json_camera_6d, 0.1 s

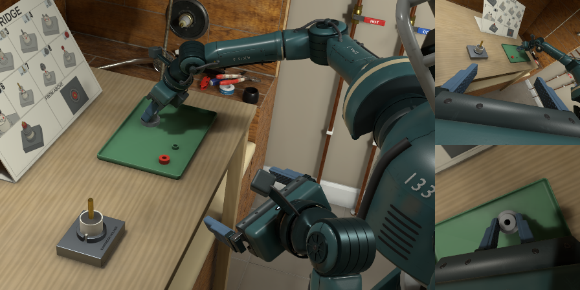R -162 -79 1558, -51 55 66, 45 -48 75, 32. L 40 76 891, -47 -17 86, 77 -55 31, 110. Base. Camera 870, 9 -82 -57
{"right": {"position": [-0.162, -0.079, 1.558], "rotation": [-0.732, -0.681, 0.001, 0.448, -0.481, 0.754], "gripper": 0.032}, "left": {"position": [0.040, 0.076, 0.891], "rotation": [-0.426, -0.814, -0.396, 0.773, -0.554, 0.309], "gripper": 0.110}, "base": [0.000, 0.000, 0.000]}

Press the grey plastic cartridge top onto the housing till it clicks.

{"right": {"position": [-0.162, -0.083, 1.554], "rotation": [-0.732, -0.682, 0.000, 0.448, -0.481, 0.753], "gripper": 0.020}, "left": {"position": [0.040, 0.076, 0.891], "rotation": [-0.426, -0.814, -0.396, 0.773, -0.554, 0.309], "gripper": 0.110}, "base": [0.000, 0.000, 0.000]}
